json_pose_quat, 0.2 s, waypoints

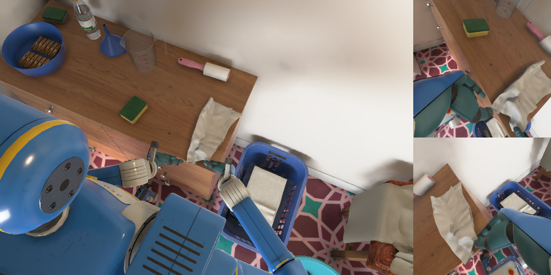R 369 -163 844, 16 87 -47, 53 -48 -70, 0, tips 15 39 126, 16 53 126, 6 45 63. L 327 -55 857, 47 -67 -58, -20 -72 67, 15, tips 15 -26 124, 15 -68 125, 6 -43 74. Base. Camera 104 -253 1791, 34 14 -93, 41 -91 2
{"right": {"position": [0.369, -0.163, 0.844], "rotation": [0.470, -0.833, -0.201, -0.211], "gripper": 0.000, "thumb": [0.015, 0.039, 0.126], "index": [0.016, 0.053, 0.126], "middle": [0.006, 0.045, 0.063]}, "left": {"position": [0.327, -0.055, 0.857], "rotation": [0.377, 0.888, 0.000, 0.264], "gripper": 0.015, "thumb": [0.015, -0.026, 0.124], "index": [0.015, -0.068, 0.125], "middle": [0.006, -0.043, 0.074]}, "base": [0.000, 0.000, 0.000]}

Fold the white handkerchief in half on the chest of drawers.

{"right": {"position": [0.360, -0.163, 0.844], "thumb": [0.016, 0.054, 0.121], "index": [0.018, 0.039, 0.121]}, "left": {"position": [0.324, -0.061, 0.847], "middle": [0.006, -0.044, 0.074]}}
